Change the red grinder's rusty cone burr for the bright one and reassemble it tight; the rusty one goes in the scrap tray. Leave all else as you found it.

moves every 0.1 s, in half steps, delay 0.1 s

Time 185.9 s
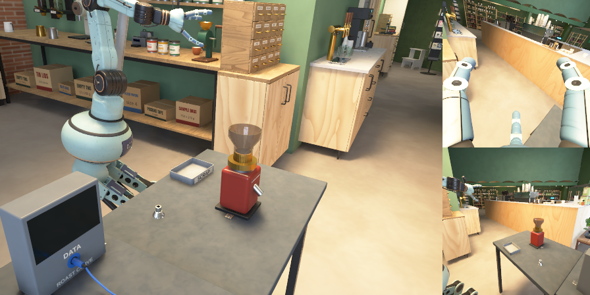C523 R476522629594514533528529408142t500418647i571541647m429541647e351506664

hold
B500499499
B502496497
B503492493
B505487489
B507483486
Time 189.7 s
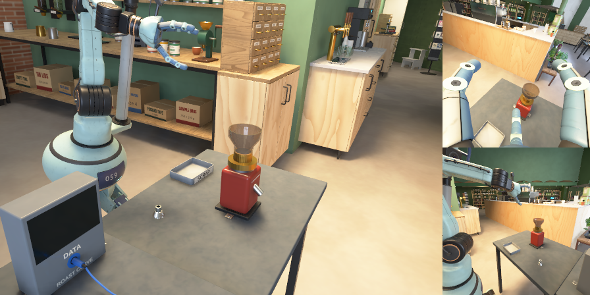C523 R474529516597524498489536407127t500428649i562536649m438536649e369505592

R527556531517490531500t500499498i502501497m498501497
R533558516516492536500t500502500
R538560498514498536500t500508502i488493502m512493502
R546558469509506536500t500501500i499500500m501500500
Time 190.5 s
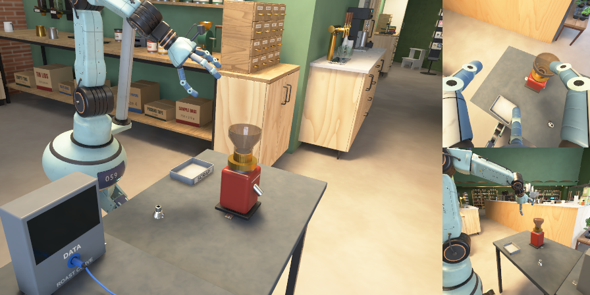C523 R492554509574567504467542415124t500429647i560535647m440535647e379500565

R543538421496518517500
R536532428495516511500
R528526442494512508500
R521520456497510505500
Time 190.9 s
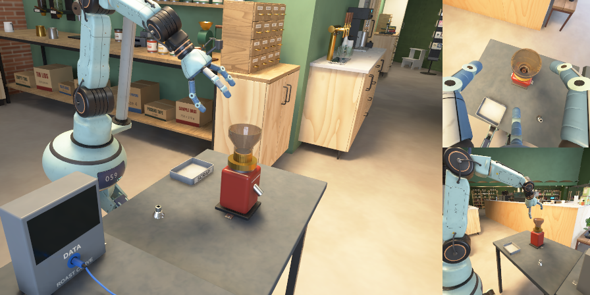C523 R501563492566575494453535419125t500429646i561535647m439535647e393501553

R516514467498508503500
R508506481
hold
R499500502
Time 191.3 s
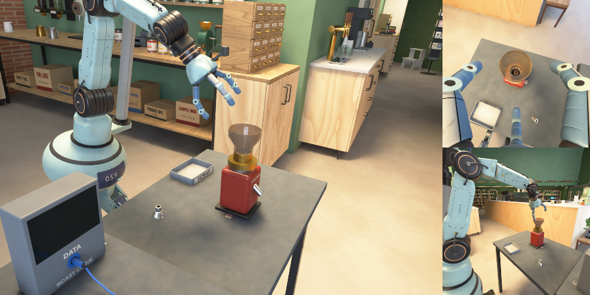C523 R503565486564576490448533421125t500429646i561535647m439535647e398503548

hold
hold
hold
R518514498
R534532497
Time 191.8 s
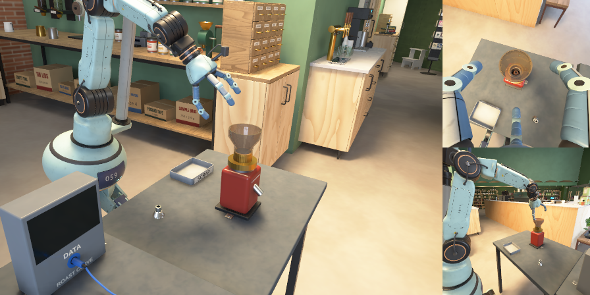C523 R503565486564576490448532421125t500429646i561535647m439535647e398503548

R539546496
R537552496
R532556496
R532560496
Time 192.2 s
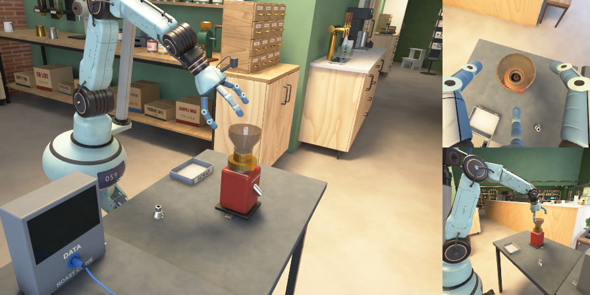C523 R512575485564576490448532421125t500429646i561535647m439535647e406506543

R533554494
R533546494
R529536496
R521526498
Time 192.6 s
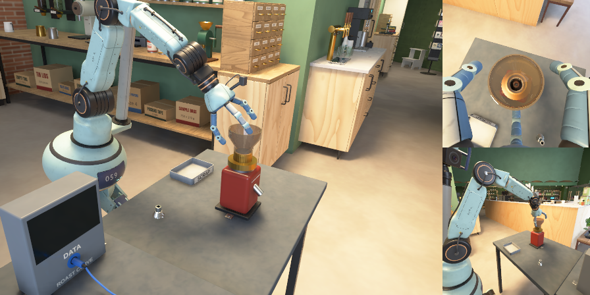C523 R519587484564576490448532421125t500429646i561535647m439535647e413510538

R510514500
hold
hold
Rt500508500i496497499m504497499
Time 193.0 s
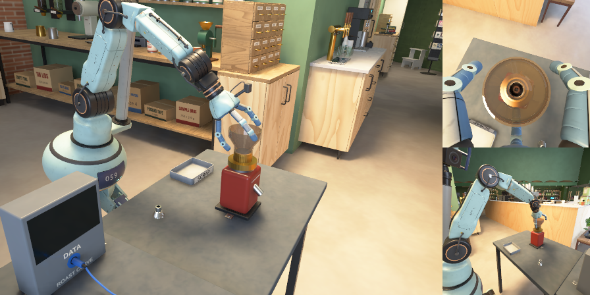C523 R521589484564576490448532421125t500429646i561535647m439535647e415511537

Rt500514500i491494499m509494499
Ri491494500m509494500
Ri489494500m511494500
Rt500503500i489494500m511494500
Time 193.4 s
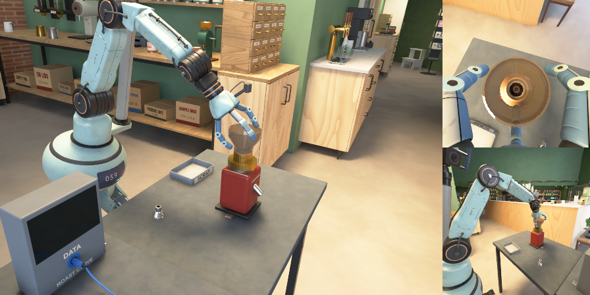C523 R521589484564576490448532421101t500442646i551529647m449529647e414511537

Rt500503500i490495500m510495500
Rt500494500i499500500m501500500
Rt500505501i488493500m511494500
Rt500516500i476486497m523487497
Rt500525498i466481492m533481492
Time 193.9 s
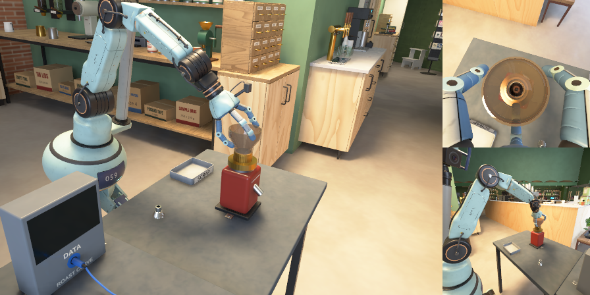C523 R521589484564576490448532421096t500440647i548527647m453526647e414511537

hold
hold
R501482498m532483491
R501466498
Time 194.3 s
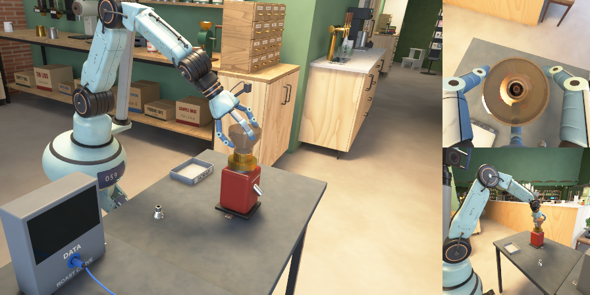C523 R521589484564576490448532421092t500443647i546527647m455525647e414511537

R500456500t500521498
R503456502
R519468515500496500500
R537482531500492500500
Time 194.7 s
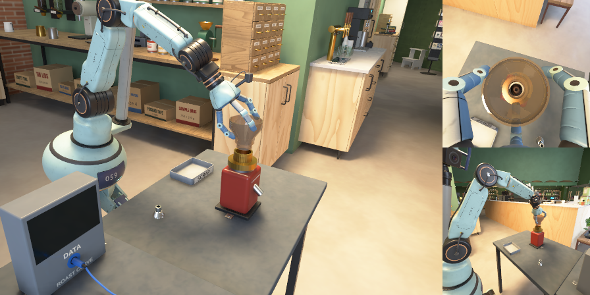C523 R521581484564576490448532421091t500443647i546527647m455525647e413510539

R554502548500488500500
R566520556501486498500
R570536561501486498500
R570546561501486498500
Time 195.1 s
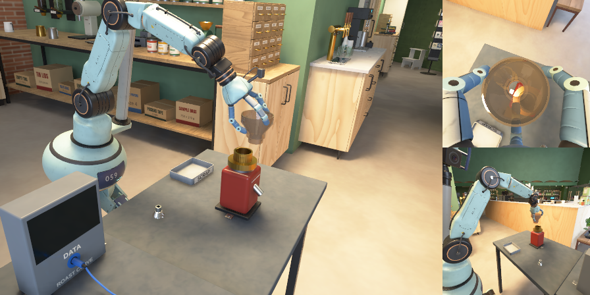C523 R534582495564576496456533416091t500444647i546527647m455525647e421514538

R566554559501486498500
R564560555501486498500
R558568550501488498500
R554576548501490498500
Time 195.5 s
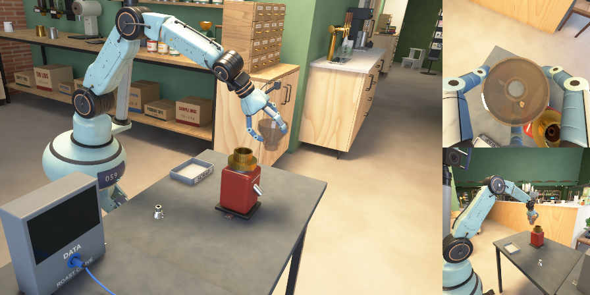C523 R547592506565576502464533413091t500444647i546527647m455525647e429520537

R548582543501490498500
R541588536501490498500
R532590527
R522586520500496500500
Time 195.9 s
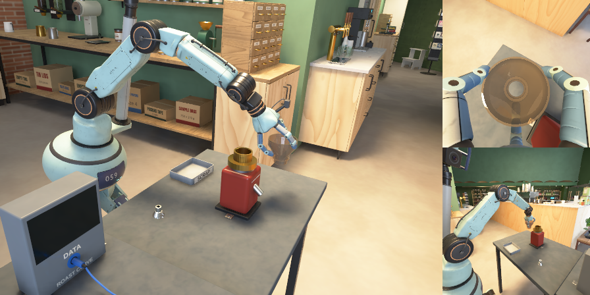C523 R558610516565576508471534411091t500444647i546527647m455525647e441530537

R512580514
R507568507500498497500
R503558502m533484491
R500548500500500500500
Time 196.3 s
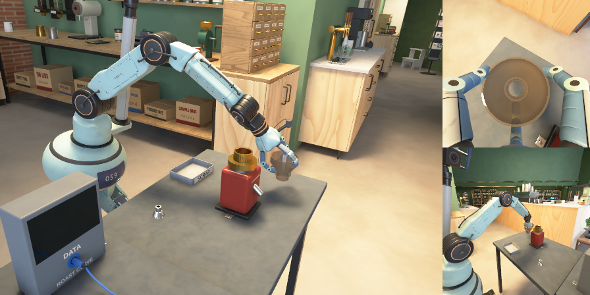C523 R561627519565575509473534410091t500444647i546527647m455525647e448538536

R500536500
R500526500
R498514499
hold
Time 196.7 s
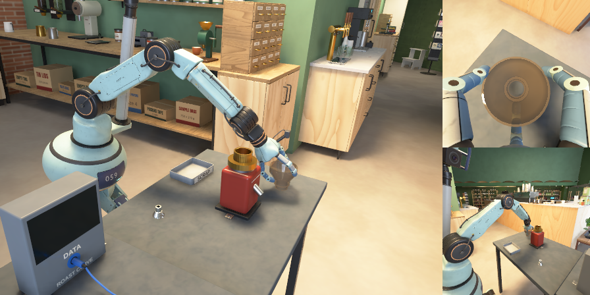C523 R562636519565576509473534410091t500444647i546527647m455526647e451542535

R500502500
hold
R500500500
hold
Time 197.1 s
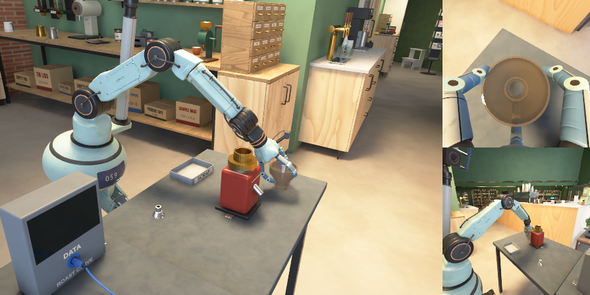C523 R561636519565575509473534410091t500443647i547526647m456526647e451542535

Ri466483492m531484492
hold
hold
R500500500
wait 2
Rt500520499i467484492m530484492
Rt500510500i484492498m515492498
Rt500499500i500500501m500500501
Rt500498500i502501500m498501500
Rt500496500i503502500m497502500
Rt500490500i509506500m488507500
Rt500488500i511507500m486508500
Rt500494500i507505500m490506500
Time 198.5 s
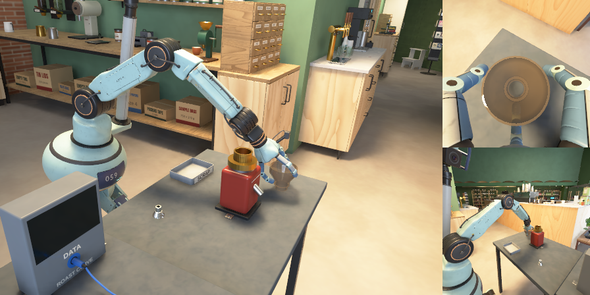C523 R561636519565576509473534410102t500438647i551529647m451528647e451542535

Rt500500499m497502499
Rt500503500
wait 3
R498498499t500499500m499500500
R488482499
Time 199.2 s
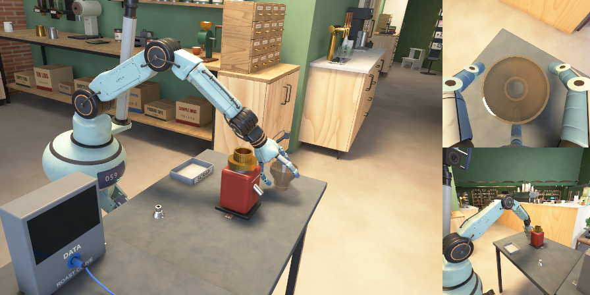C523 R561636519565575509473534410118t500433647i558534647m442534646e451542535

R477464498
R468452497
R465446495
R466444493
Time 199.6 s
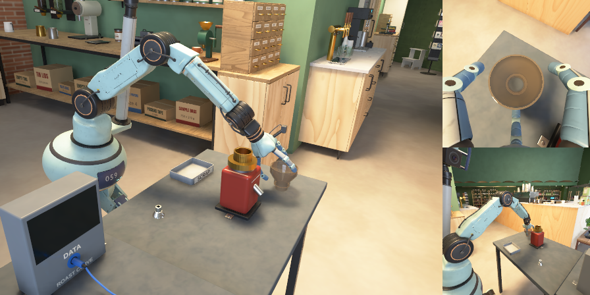C523 R556628518565575509473534410119t500432647i558534647m442533646e444533536

R469442493
R477432491504504505500
R482422487509512511500
R478418475516524519500
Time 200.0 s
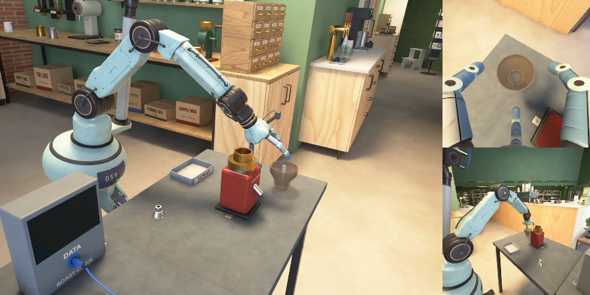C523 R550616517564576509472535411119t500432647i558534647m441533646e438527537

R470426462523534526500
R465440456523542530500
R465454456521544532500
R464464458520546531500
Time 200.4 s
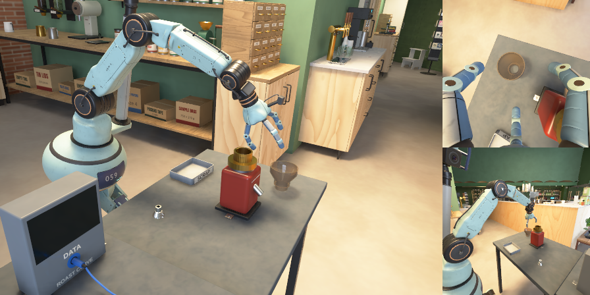C523 R544601510553585507446540426119t500432647i558534647m441533646e434523536

R465472456518546530500
R467476457517546529500
R465482459512546528500
R465488459509548529500
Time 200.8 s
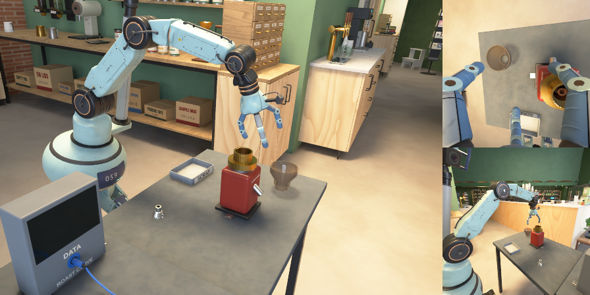C523 R534594499533594505415532459119t500432647i558534647m441533646e436527533

R465490459508550527500
R465496459505548528500
R469500461503544527500
R472506466501540523500
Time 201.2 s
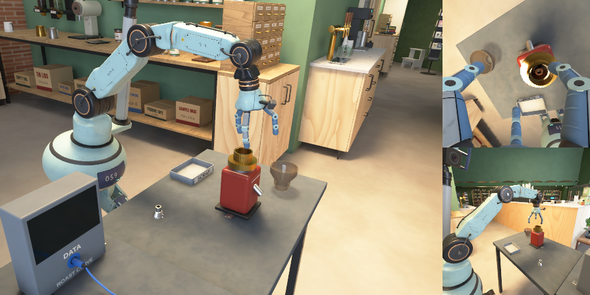C523 R527592492516599502402516489119t500432647i558534647m441533646e439531529

R476510471499534519500
R482516477500526514500
R487520484500518510500
R494514491499510504500
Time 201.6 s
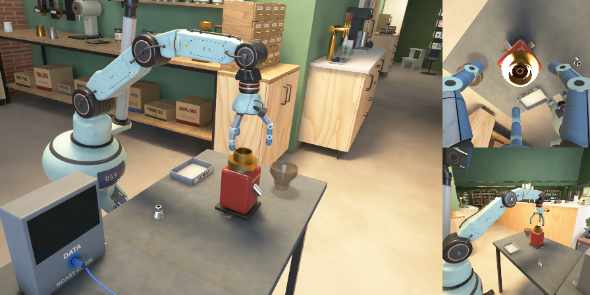C523 R521594485502600501401502515119t500432647i558534647m441533646e444538526

hold
hold
hold
R499520502t500505500i497498500m504498500
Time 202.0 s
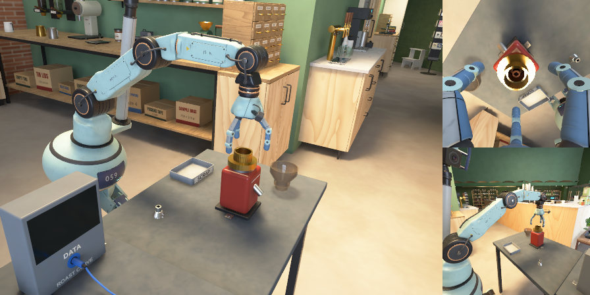C523 R521596484500600500402500520119t500432647i558534647m441533646e444539525

R499542502
R499550502
R499548502t500503501i495497501m506497501
R499542502t500501500i499499500m501500500
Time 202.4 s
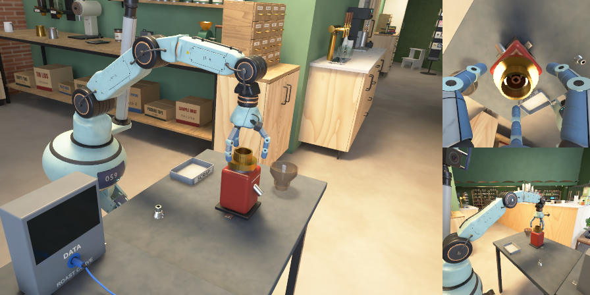C523 R520604484500600500402500520111t500437647i555532647m445532646e444539525

R500530500t500503500i494496500m507496500
R500514500t500498500i502501500m499501500
R500504500t500499500i502501499m498501500
hold
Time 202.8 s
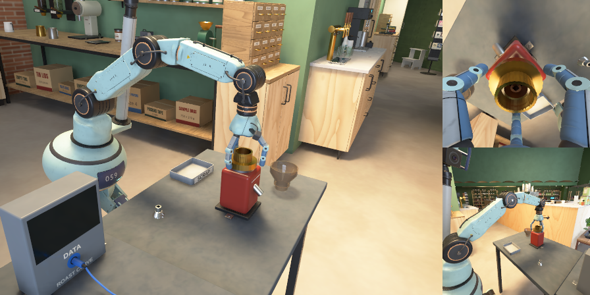C523 R520610484500600500402500520105t500438647i553531647m449530647e444539525

hold
Rt500506500i496497500m505497500
Rt500513500i489494500m510494500
Ri489494500m510494500
Ri490494500m510494500
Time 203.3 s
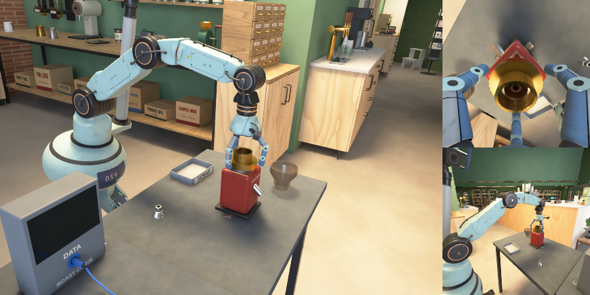C523 R520610484500600500402500520099t500443647i551529647m450529647e444539525

Rt500495500i498499500m502499500
Rt500505500i487492499m513493499
Rt500516498i475486495m524486495
Rt500523497i469482492m531482492
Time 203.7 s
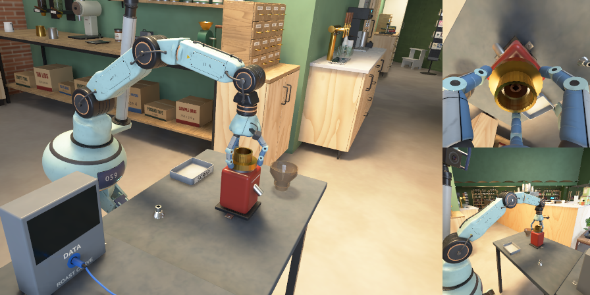C523 R520610484500600500402500520087t500447647i544525647m456525647e444539525

Ri469483492m530482491
Rt500520497
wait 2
R502500501500492500500
R502500501500482500500
R502500501500466500500
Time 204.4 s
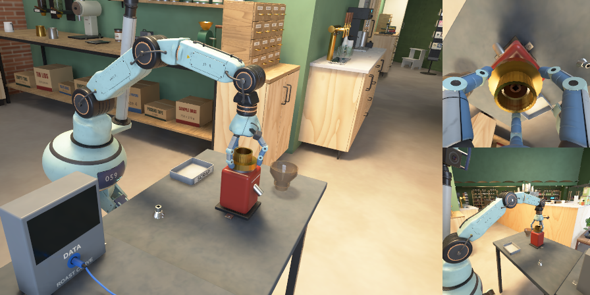C523 R520610484500600500401500515085t500448647i543525646m457525647e444539525

R500500500500448500500
R500500500500424500500
R500500500502402501500
R499500502502394501500
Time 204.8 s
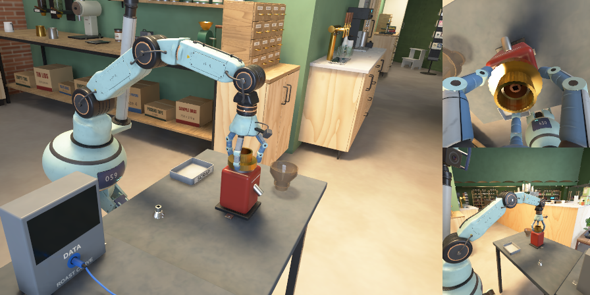C523 R520610484500600500405500470085t500448647i543525647m457525647e444539525

R499500502500390500500
R499500502500392500500
R499500502502394501500
R497500500502392501500
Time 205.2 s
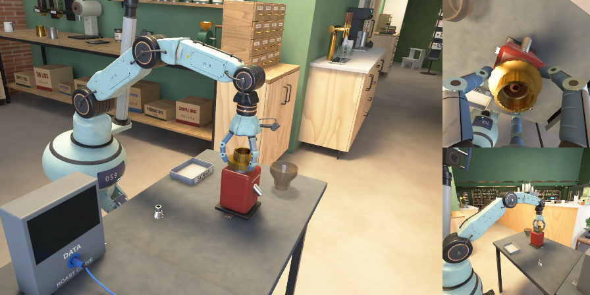C523 R520609484500600499456500410085t500448647i544525646m457525647e444538525

R497500500502392501500
R497500500502394501500
R497500500502392501500
R497500500500392500500
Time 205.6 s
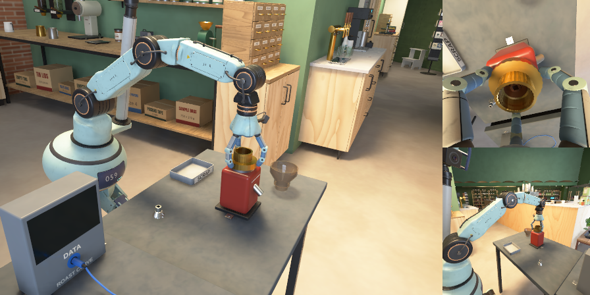C523 R521609484501600500534500406085t500448647i544525646m457525647e444539525

R496500499499392502500
R496500499500394503500
R496500499500392503500
R497500498500394500500
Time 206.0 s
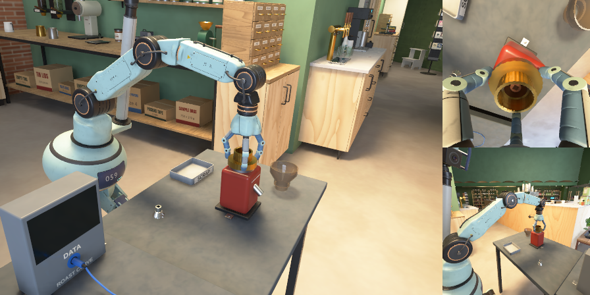C523 R521609484500600500595500470085t500448647i544525646m457525647e444539525

R497500498500394500500i469484492
R497500498499394502500
R497500498499392502500
R498500496499392502500
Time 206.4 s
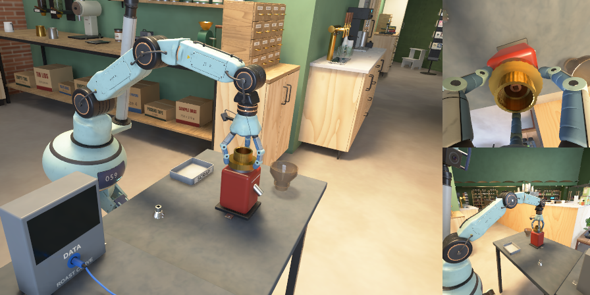C523 R521609484501600500592499538085t500448647i543525646m457525647e444539525

R498500496499392502500
R498500496499394502500
R498500496500392500500
R500500497500392500500
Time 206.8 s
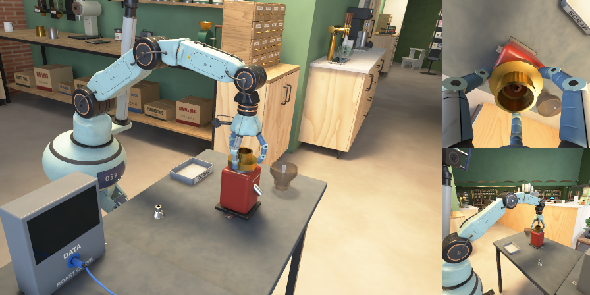C523 R521609484500600500536500593085t500448647i543525646m457525647e444539525

R500500497500390500500
R500500497500392500500
R500500497500396500500
R501500498498414499500
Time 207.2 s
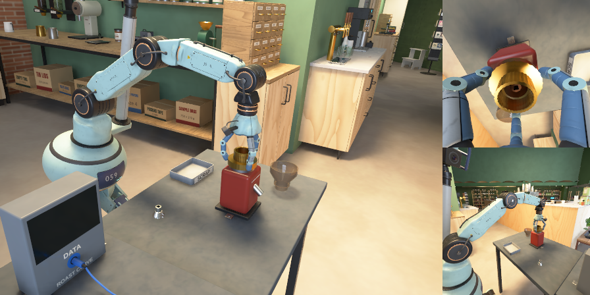C523 R520609484500600501457499590085t500448647i543525647m457525647e444539525

R501500498498438499500m531483492
R501500498500466500500
hold
hold
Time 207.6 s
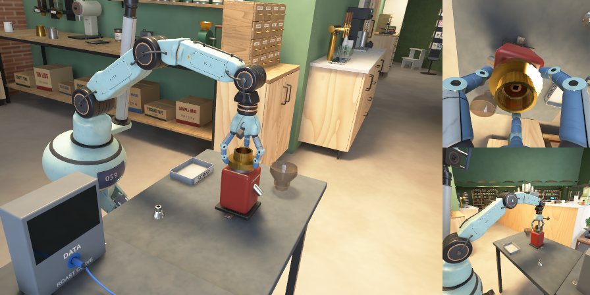C523 R520609484500600500426500567085t500448647i543525647m457525647e444539525

Rt500515498i477487495m523487495
R501500498500504500500t500505500i492496500m508495500
R501500498500506500500t500499500i501501500m499500500
R501500498500510500500t500497500i502502500m497501500
R500502500498528499500t500495500i504502500m496502500
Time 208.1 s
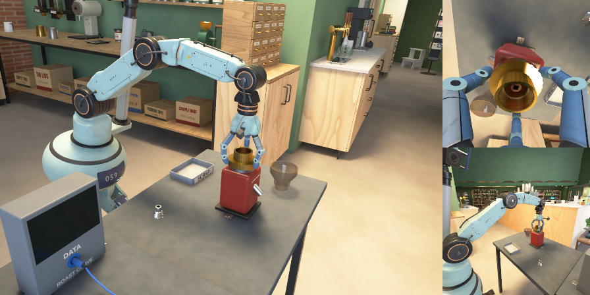C523 R520609484499600500427499568087t500447647i545526647m456526647e444540525

R500500500498550499500t500493500i506503500m493503500
R500500500500578500500t500496500
R500500500500598500500m497501500
R500500500500608500500i501500500
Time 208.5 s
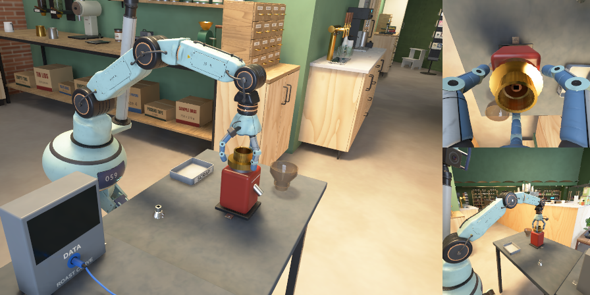C523 R521609484500600500466500594101t500441647i550529647m449529647e444539525

R500500500500608500500
R498500499500608500500
R500500500500610500500
R500500500500612500500
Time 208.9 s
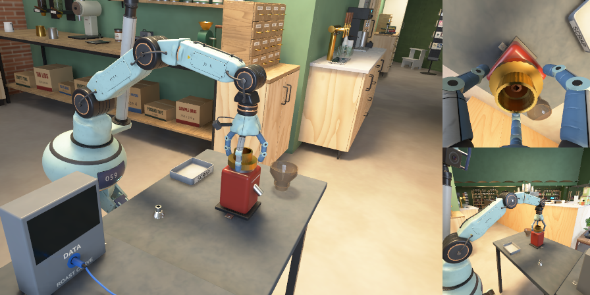C523 R520609484500600500535500594101t500441647i551529647m449529647e444539525

R500500500500610500500
R500500500500608500500
R500500500500608500500
R500500500500610500500
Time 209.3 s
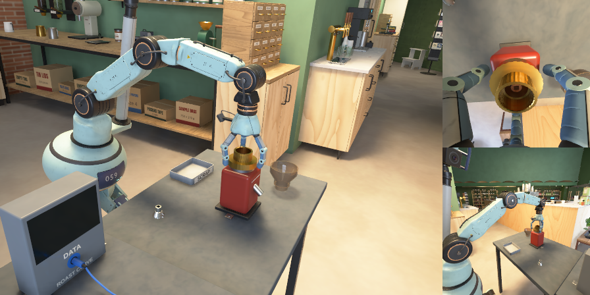C523 R520609484500600500592500538101t500441647i551529647m449529647e444539525

R500500500499608502500
R500500500499612502500
R500502500498610499500
R498500499498610499500
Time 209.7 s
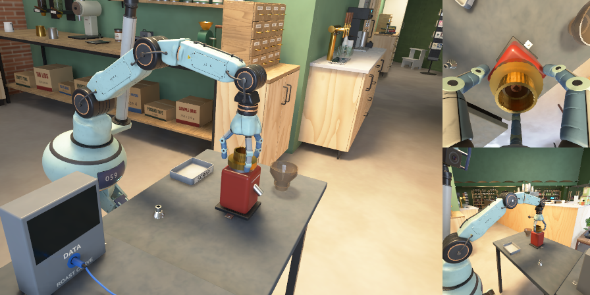C523 R520609484499600500591501458101t500441647i551529647m449529647e444540525

R498498499500610500500
R500500500500610500500
R500502500500608500500
R500500500498610499500
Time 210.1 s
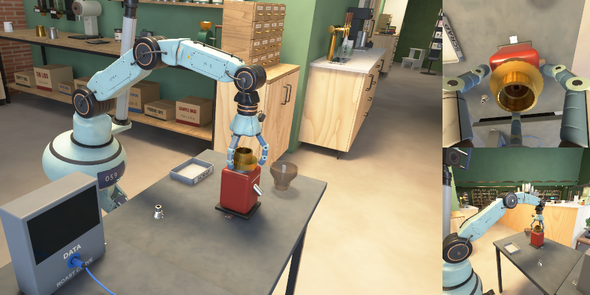C523 R520609484500600500531500405101t500441647i551529647m449529647e444539525

R500500500498610499500
R500500500500608500500
R500500500500610500500
R500500500500608500500
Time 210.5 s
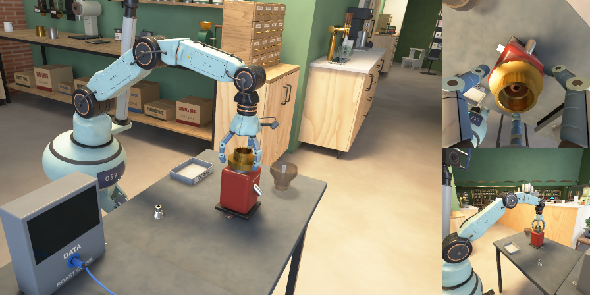C523 R520609484500600500451500413101t500441647i551529647m449529647e444539525

R500498500498610499500
R500500500498608499500
R500500500500606500500
R500500500500586500500
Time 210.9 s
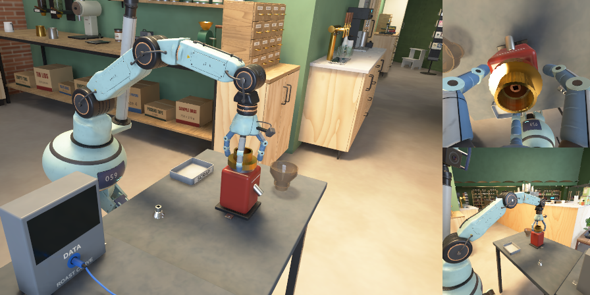C523 R520609484500600500403500476101t500441647i551529647m449529647e444539525

R500500500500564500500
R500500500500534500500
R500500500500512500500
hold
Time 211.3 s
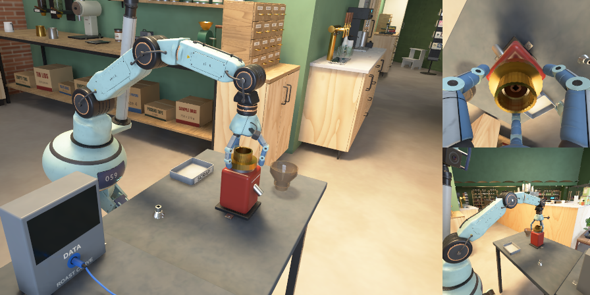C523 R520609484500600500403500524101t500441647i551529647m449529647e444539525

hold
R500500500500498500500t500506500i495498500m505498500
R500500500500496500500t500512500i490495500m510495500
R500500500500496500500i490494500m510495500
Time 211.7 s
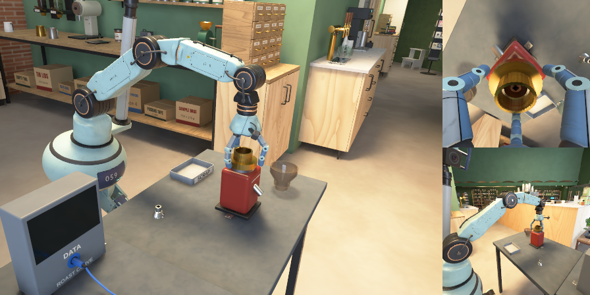C523 R520609484500600500403500525096t500444647i549528647m451528647e444539525

R500500500500490500500t500498500i496498500m504498500
R500500500500472500500t500505499i490494499m510494499
R500500500500452500500t500516498i478487496m522487496
R500500500500424500500t500525496i470482492m531482492
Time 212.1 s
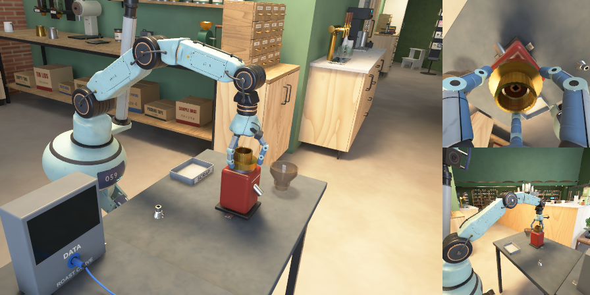C523 R520609484500600500400500509087t500447647i544526647m455525647e444539525

R500500500500402500500
R500500500500392500500i471482492
R500500500500390500500m530484492
R500500500500390500500i471481492
